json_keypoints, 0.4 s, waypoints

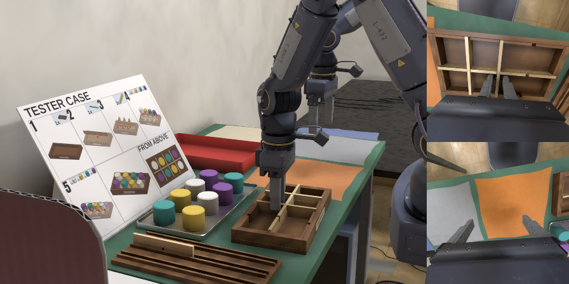R 412 -170 129, 0 0 -100, 0 100 0, 110. L 389 164 40, 0 0 -100, -14 99 0, 22. Base. Camera -7 1102 472, 48 -83 -28, -87 -50 -2
{"right": {"points": [412.1, -169.7, 248.7, 411.9, -234.6, 128.7, 411.9, -104.6, 128.7]}, "left": {"points": [389.7, 164.2, 160.5, 386.0, 185.1, 40.5, 392.1, 143.2, 40.5]}, "base": [0.0, 0.0, 0.000]}

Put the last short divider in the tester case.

{"right": {"points": [411.9, -169.5, 248.6, 411.9, -234.5, 128.6, 411.9, -104.5, 128.7]}, "left": {"points": [400.0, 181.6, 199.1, 396.3, 202.5, 79.1, 402.4, 160.7, 79.0]}, "base": [0.1, -0.1, 0.000]}
